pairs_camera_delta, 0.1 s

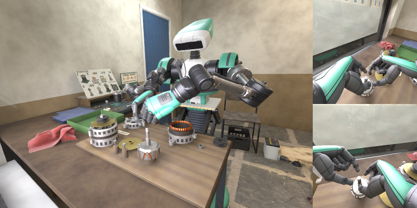R -36 68 569, 29 90 -32, -90 14 -41, 20, tips 15 24 125, 15 74 125, 6 44 74, -10 40 66, -21 39 60. L -20 48 533, -24 61 75, 90 -15 40, 16, tips 15 -24 124, 16 -67 126, 7 -43 74, -10 -40 64, -21 -39 59. Base. Camera 371, -5 -97 -25

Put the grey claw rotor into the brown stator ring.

R: position x=-6 y=+9 z=+6 rotation rx=+0.3 ry=+0.0 rz=-0.1 grip=-1 thumb thumb_x=+0 thumb_y=-1 thumb_z=+0 index index_x=+0 index_y=-3 index_z=+1 middle middle_x=+0 middle_y=+0 middle_z=+0 ring ring_x=+0 ring_y=+0 ring_z=+0 little little_x=+0 little_y=+0 little_z=+0 | L: position x=+0 y=+8 z=-9 grip=+4 thumb thumb_x=+0 thumb_y=+3 thumb_z=+0 index index_x=-1 index_y=-4 index_z=+0 middle middle_x=+0 middle_y=+0 middle_z=+0 ring ring_x=+0 ring_y=+0 ring_z=+2 little little_x=+0 little_y=+0 little_z=+1 | base forward=+0 left=+0 turn_left=+0.0
